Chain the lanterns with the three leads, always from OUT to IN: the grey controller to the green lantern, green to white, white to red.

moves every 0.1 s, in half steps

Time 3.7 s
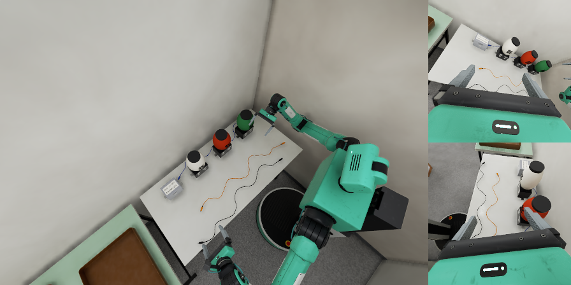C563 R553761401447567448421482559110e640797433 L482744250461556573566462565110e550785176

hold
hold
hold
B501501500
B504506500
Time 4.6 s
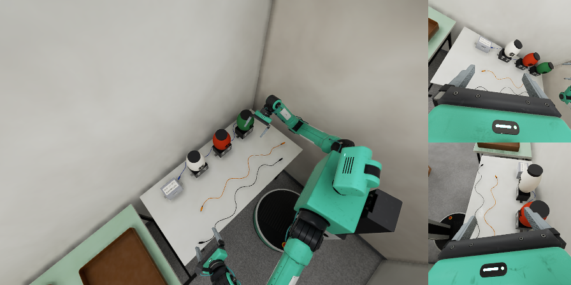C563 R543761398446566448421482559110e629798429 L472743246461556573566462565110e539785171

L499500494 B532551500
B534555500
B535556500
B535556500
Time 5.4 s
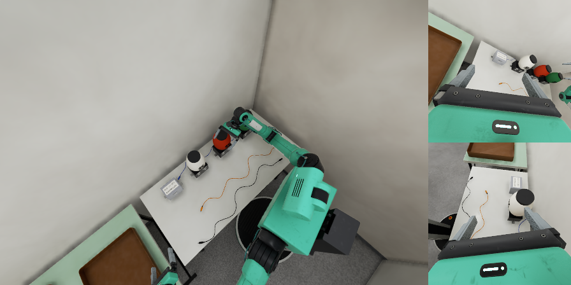C563 R494761378447567448421483558110e582798410 L423744226461556573566462565110e492785152

B515525500
B509514500
hold
hold
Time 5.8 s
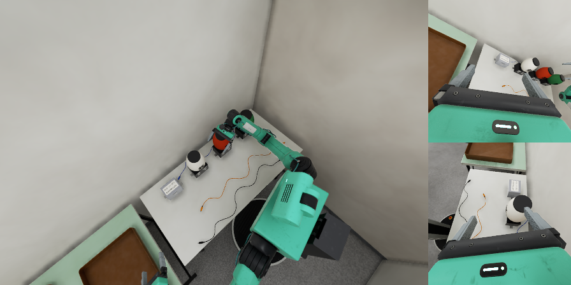C563 R487761375447567448421482558110e575798407 L416744223461556573566462565110e484785149

hold
hold
hold
hold
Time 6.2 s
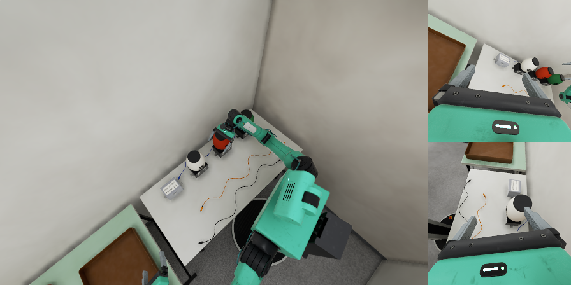C563 R487761375447567448421482558110e574797407 L417743224461556573566462565110e484785150

hold
hold
hold
hold
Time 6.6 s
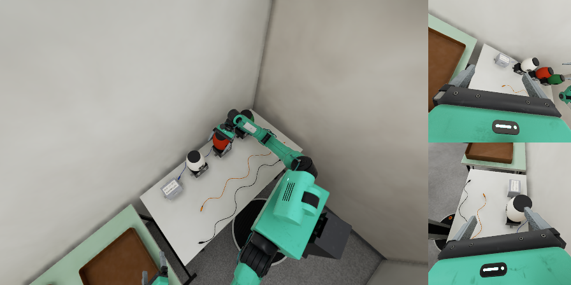C563 R487761375447567448421482558110e574797407 L417743223461556573566462565110e484785150

hold
L504498503
L503496509504502501500
L501494518506502501500
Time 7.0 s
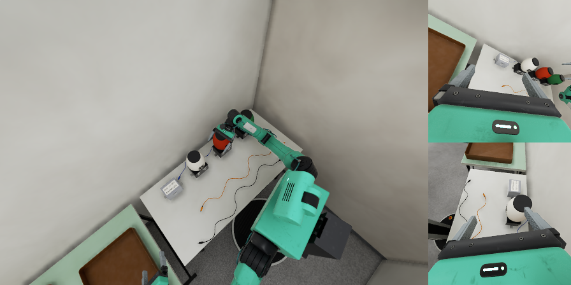C563 R487761375447567448421482558110e574797407 L417743224461556574566461564110e484785150

L500494528510504500500
L498492540514506498500
L497490548518506499500e486506512
L497486556523508497500e483510516
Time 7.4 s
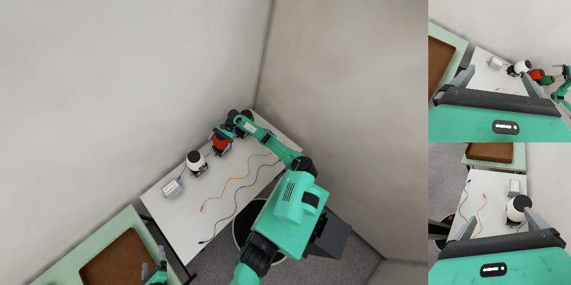C563 R487761375447567448421482558110e574797407 L415742232464549580568455558110e482786151

L498484564527508498500e483510518
L499480573529510496500e481508517
L500478577531510493500
L502474581536510491500
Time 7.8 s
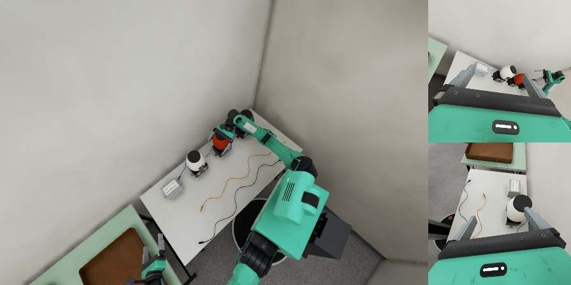C563 R487761375447567448421482558110e574797407 L414739247472532590569442543110e478787155

L503472585540510490500
L503468587541510486500
L503466587543510484500
L505464588544508480500e471508532
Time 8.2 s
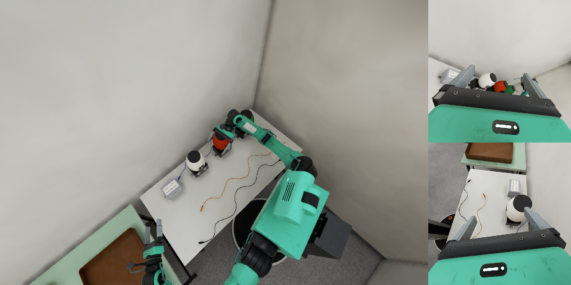C563 R487761375447567448421482558110e574797407 L414733265480507598565426519110e473789160

L505466586544508476500e471504530
L501466583544506474500e469502530
L498470579545504473500e466504535
L496474576543504468500e466500537
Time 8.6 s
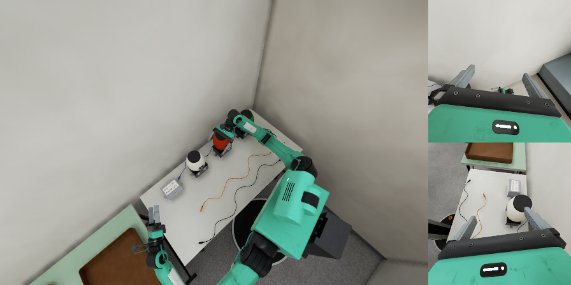C563 R487761375447567448421482558110e574798407 L413726283483480596550414491110e467789167

L493480574542502466500e466498539
L489488571538500463500e463496541
L488500567534498461500e463492541
L484510562532496460500
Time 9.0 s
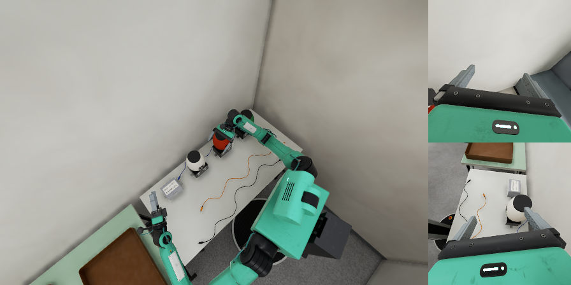C563 R487761375447567448421482558110e574798407 L411724298475459588527410466110e460788174

L483518558528492460500
L481530556525490459500
L480540550520488461500e467476533
L479552543516486460500e467474533
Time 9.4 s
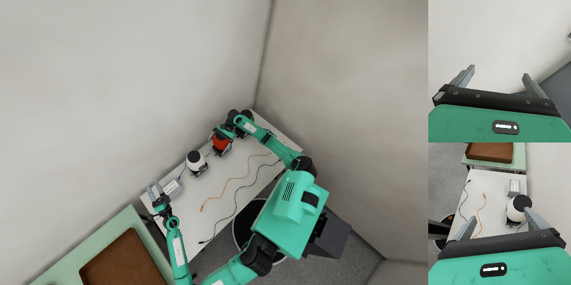C563 R487761375447567448421482558110e575797407 L406731310457454577503413450110e453786182

L479556533512482463500e469472530
L482564528507480465500e471472532
L483568520505480466500e475476531
L484570512503478470500e477478529
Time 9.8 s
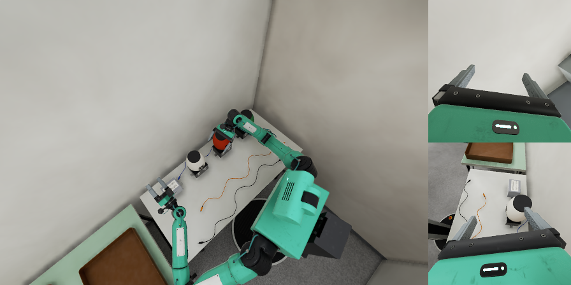C563 R487761375447567448421482558110e574797407 L402744316436462567489418443110e447780188

L487572504500476474500e478474527
L488568496499476478500e478472525
L489566490499476480500e480474523
L492560485497476483500e482476522
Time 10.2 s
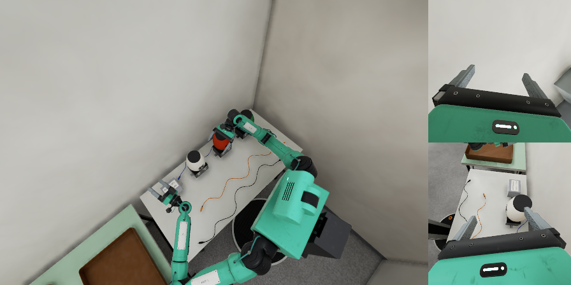C563 R487761375447567448421482558110e575798407 L399759316420475555485421441110e443775192

L495554479494478485500e485474518
L495548477496478487500e487480516
L496542475495480491500e489482517
L497536477495482493500e490484515
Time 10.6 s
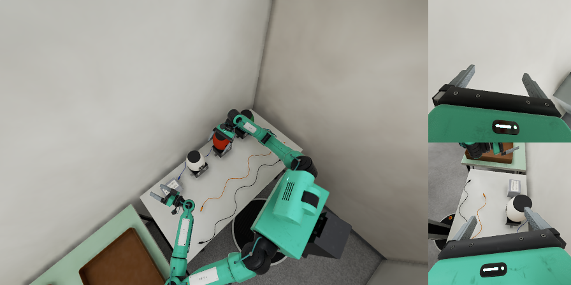C563 R487761375447567448421482558110e575797407 L398770312411484542487420442110e441770195

L497528477495484495500e492488513
L499520480497486495500e494492513
L500516484498490498500e495492507
L502510488498494498500e495490503
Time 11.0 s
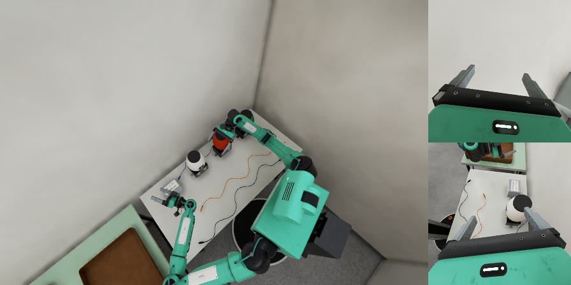C563 R487761375447567448421482558110e575797407 L397775308407487534490419443110e439767197

hold
hold
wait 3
L504496499
hold
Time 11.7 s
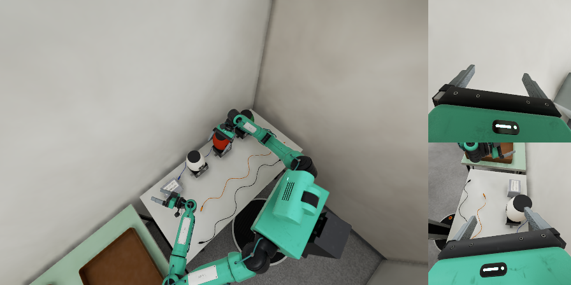C563 R487761375447567448421482558110e575797407 L397776307406488533490418443110e439767197

hold
hold
L502498500500498500500
L497496504496496501500
L489494506492492501500e495508517
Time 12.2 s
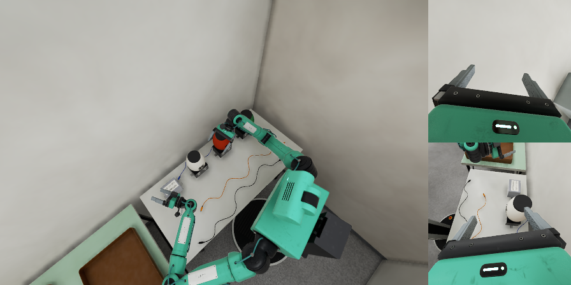C563 R487761375447567448421482558110e575797407 L397776307406488532491418443110e439767198

L478492509486488500500e496514528
L470492512480484497500e494516536
L463492515474482496500e493516543
L461494518469478493500e492518553
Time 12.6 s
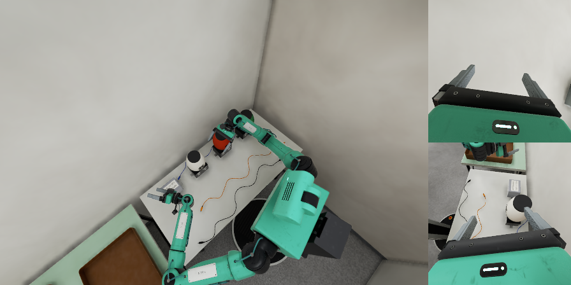C563 R487761375447567448421482558110e575797407 L390775310403493523495411455110e438769204

L457498518463476488500e494524562
L456502520460476482500e496526564
L460510520457478475500e499528571
L464518521455482467500e502530577
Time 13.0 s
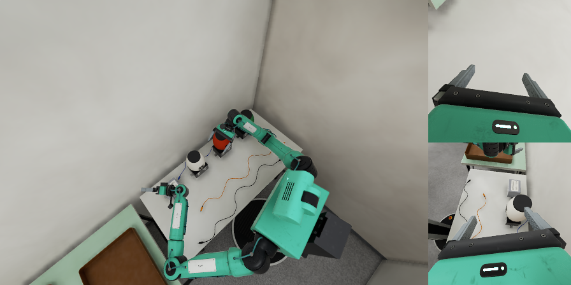C563 R487761375447567448421482558110e575797407 L381776314401510506489402481110e437774217

L470530522454486458500e506532580
L478542525453492450500e510530582
L489558531455500440500e515530589
L502580539460508429500e522532594
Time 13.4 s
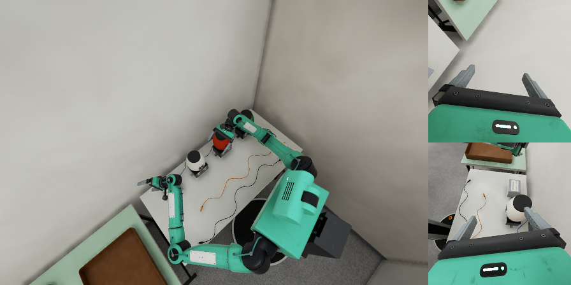C563 R487761375447567448421482558110e574797407 L375785319410544491456411512110e439780234

L521600548470516418500e527532599
L540608553483518416500e530526596
L558604556492518420500e531520588
L568594557501518425500e530514578
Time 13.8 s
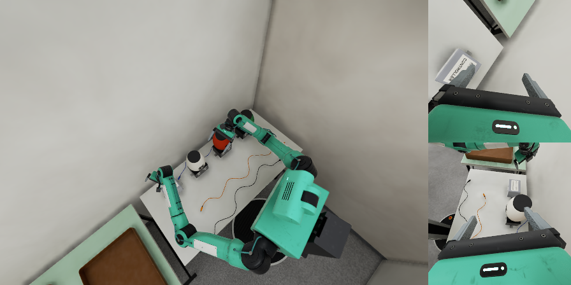C563 R487761376447567448421482558110e575797407 L383807330449585490417454531110e445786253

L573578554506516434500e528510567
L574562548507514442500e526506557
L567546541507512453500e523504548
L554532533507510465500
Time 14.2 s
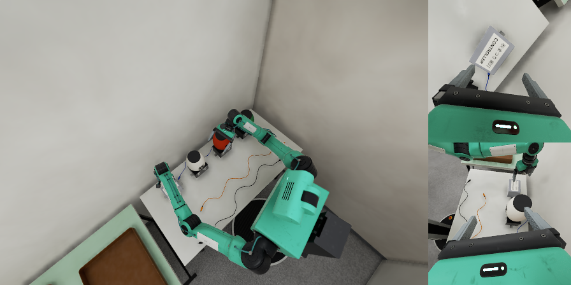C563 R487761376447567448421482558110e575797407 L397821341489599497409491540110e450788264

L539520520506508477500
L521508509504504488500
hold
hold
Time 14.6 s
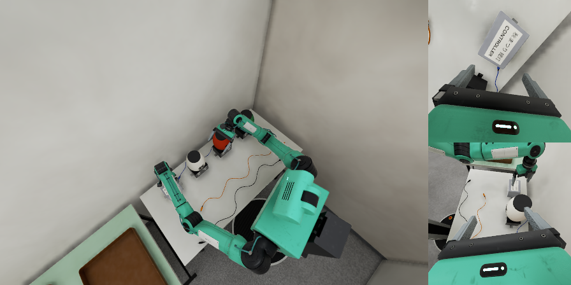C563 R487761376447567448421482558110e575797407 L403824344500600500410500543110e452789267

hold
hold
L501498496
L501498494
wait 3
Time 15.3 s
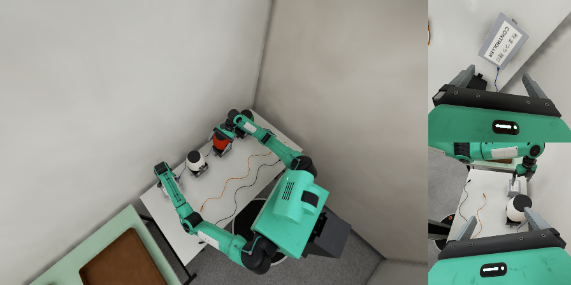C563 R487761376447567448421482558110e575797407 L402824344500600500410500543110e452789267

L509504520500500500460
L518512541500500500460
L527528561500500500460
L528548565500500500460
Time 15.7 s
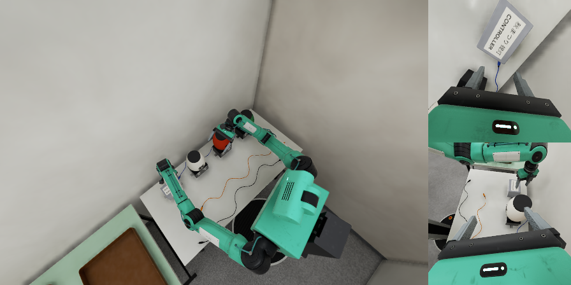C563 R487761376447567448421482558110e575797407 L405828351500600500410500543058e454788273

L521574546500500500472
L511592520
L504594503
L500584498
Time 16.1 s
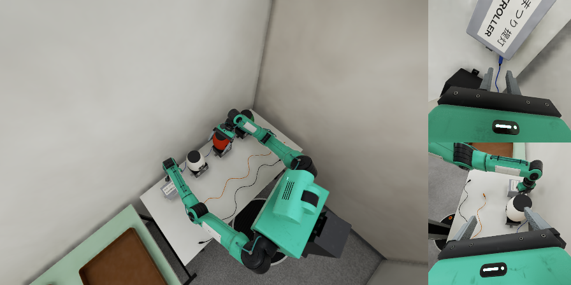C563 R487761376447567448421482558110e575797407 L408845358501600499409501542030e460789280

L500562498
L501542496
L503520496
hold
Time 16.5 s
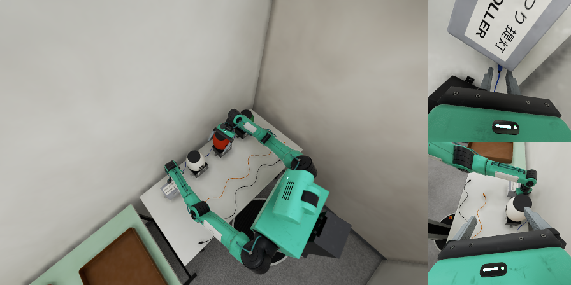C563 R487761376447567448421482558110e575797407 L408856358500600500410500543030e462790282

hold
hold
L501498496500500500494
L501500494
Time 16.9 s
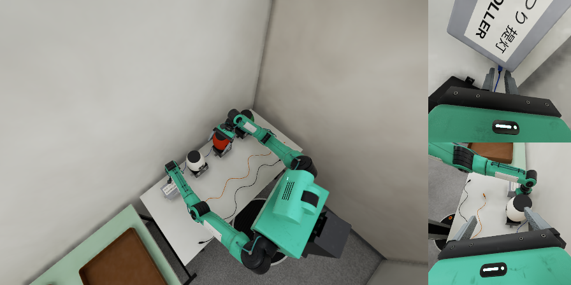C563 R487761376447567448421482558110e575797407 L408856358500600500410500543024e462790282

L499504494
L499506492
L497506491
L497506491502498500500
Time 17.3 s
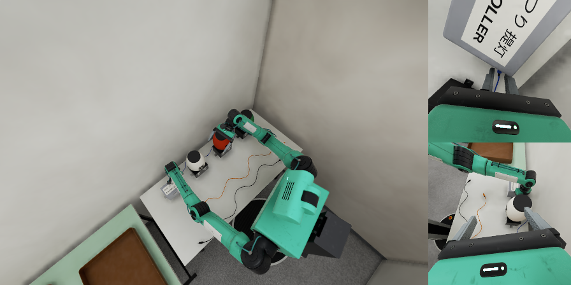C563 R487761376447567448421482558110e575797407 L407858357500600500410500543024e462790282

L497506491
L499508492
L499506492
L501508494
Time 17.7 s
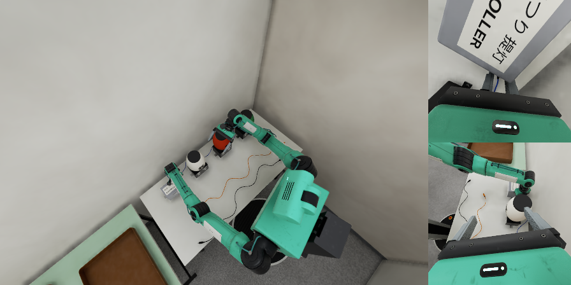C563 R487761376447567448421482558110e575797407 L407860356500600500409500542024e462791281

L501508496
L503508496
L503508496
L503510496
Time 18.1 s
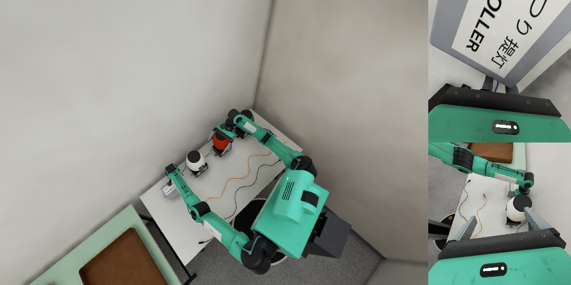C563 R487761376447567448421482558110e575797407 L407862356500600500409500542024e462791282

L502508498
L502508498
L503510494
L503508494
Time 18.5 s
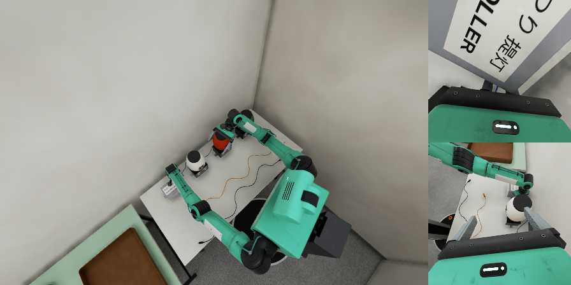C563 R487761376447567448421482558110e575797407 L407864356500600500409500542024e463790283

L503510494
L503496496
hold
hold
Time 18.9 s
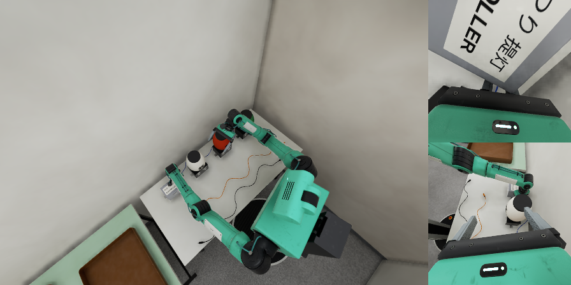C563 R487761376447567448421482559110e575798407 L407864356500600500409500542024e463790284

hold
hold
hold
L503498494500500500476
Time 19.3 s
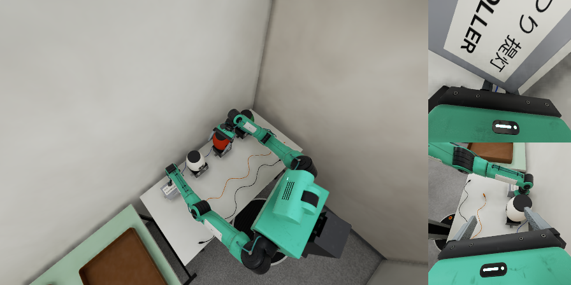C563 R487761376447567448421482558110e575797407 L407864356500600500409500542024e463790283

hold
L501498496
hold
L503498496
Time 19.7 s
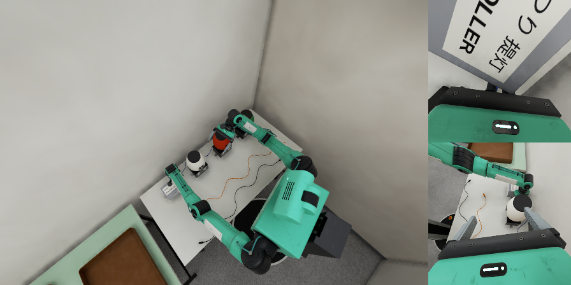C563 R487761376447567448421482558110e575797407 L406864356500600500409500542011e463790284

hold
hold
hold
R516498517500500500460e526490516 L503474496
R531498537500500500460e554480533 L503448496
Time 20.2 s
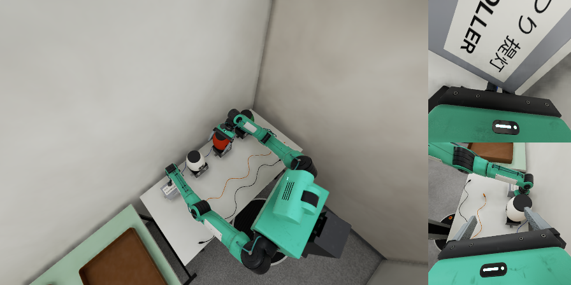C563 R488761377447567448421483558109e576797408 L406863356500600500409500542011e463790283

R546498558500500500460e567478535 L503416496498504502500
R551498563500500500472e577470536 L502396498498510502500
R542498553e566474528 L498386502496516501500
R529498537 L495386503496520501500
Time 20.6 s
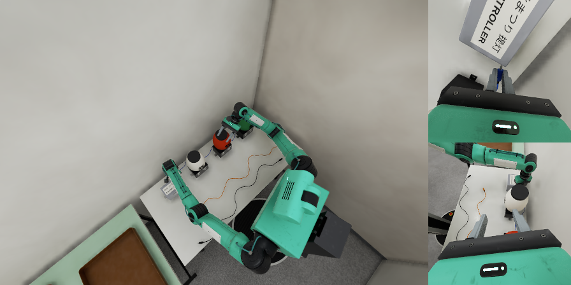C563 R498761389447567448421482559059e592791415 L406843356499600499412500548011e459789279

R514498516 L493388505493528505500
L489392504491532505500
L486394502489534506500
L484396500488534510500
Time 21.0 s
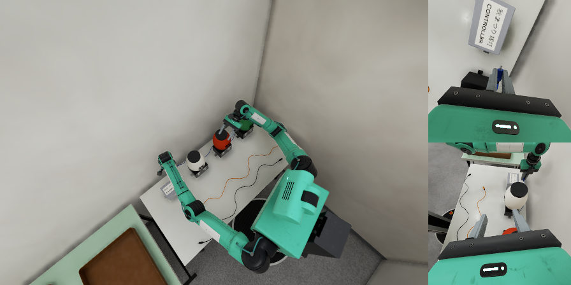C563 R499761392447567448421483559059e594791416 L404821358494600493425500566011e455778282

L481396495488534514500
L478394488485532516500
L474392484485530520500
L472392482484528522500
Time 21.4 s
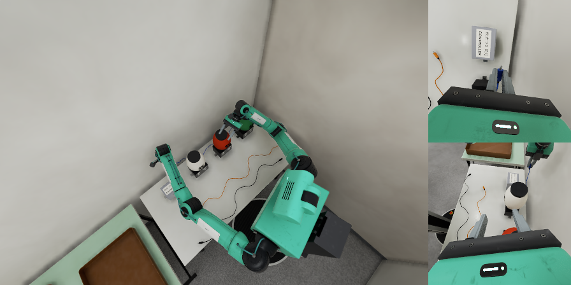C563 R499761392447567448421483559059e594791416 L399799357480597486442500582011e452767283

L469392479486526524500
L469392477486524524500
L467392475486524526500
L467390475488524528500
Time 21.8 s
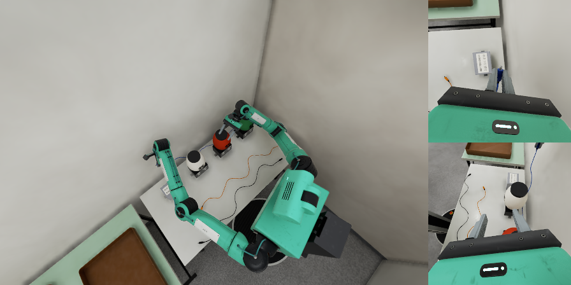C563 R499761392447567448421483559059e594791416 L392777353460590482459500591011e448756281

L467390477489522531500
L467392475489522531500
L467392475491522531500
L467390475491522531500
